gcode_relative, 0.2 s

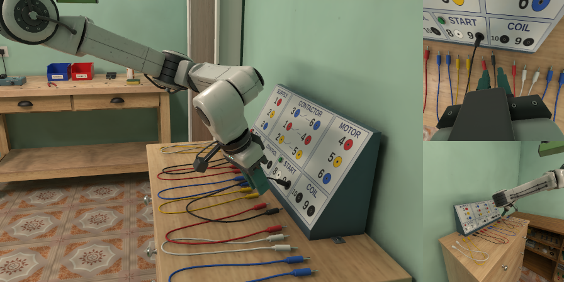R 803 -165 89, 48 16 -86, 31 -95 -1, 20. Base. Camera 544 -863 451, 20 92 -33, 98 -21 1

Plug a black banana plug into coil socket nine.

G91 G1 X18.0 Y5.6 Z-32.6 A0.1 B0.1 C-1.6 S19.6
